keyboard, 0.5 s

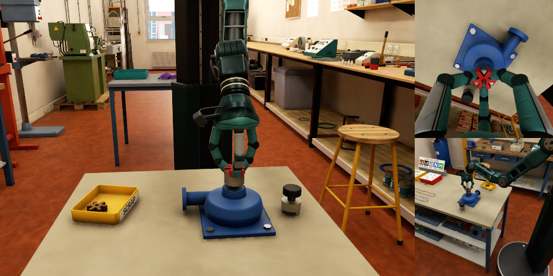R 58 281 720, 0 100 0, -9 0 100, 25, tips 0 -21 152, 17 10 152, -18 11 152. Base. Camera 403, 0 29 96, 100 0 0

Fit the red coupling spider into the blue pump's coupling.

> r14 z46 thumb 0 -23 0 index 24 14 0 middle -23 12 0
